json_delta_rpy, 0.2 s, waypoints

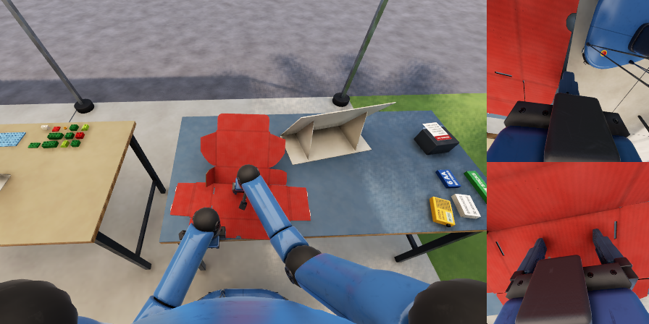R 552 -20 798, 25 -1 -97, -4 -100 0, 93. L 346 105 800, 5 -1 -100, -100 -2 -5, 0. Base. Head 0 54. Camera 99 -1 1634, 59 0 -81, 0 -100 0

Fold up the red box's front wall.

{"right": {"position": {"x": 0.0, "y": 0.0, "z": -13.2}, "rotation": {"roll": -0.3, "pitch": 0.1, "yaw": 0.0}, "grip": 1.00}, "left": {"position": {"x": 4.2, "y": 4.5, "z": -8.9}, "rotation": {"roll": 0.5, "pitch": 2.7, "yaw": -0.3}}, "base": {"forward": 0.0, "left": 0.2, "turn_left": 0.0}, "head": {"pan": 0.1, "tilt": 0.0}}
